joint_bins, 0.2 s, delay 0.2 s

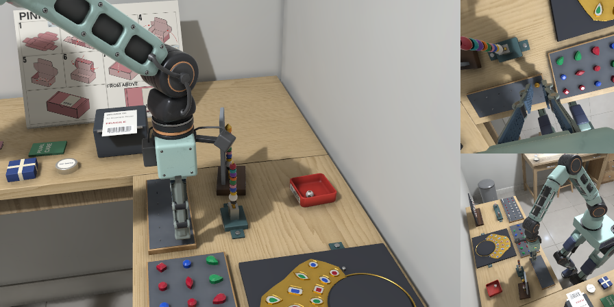R joints 24 31 35 108 -23 49 29, 492 25 50, -1 -1 -100, -11 -99 1, 24. Torso joints 322. Base. Camera 404 -637 594, 22 82 -52, 96 -27 -2

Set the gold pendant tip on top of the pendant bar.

127 129 127 128 127 127 129 44 128 128 128 128
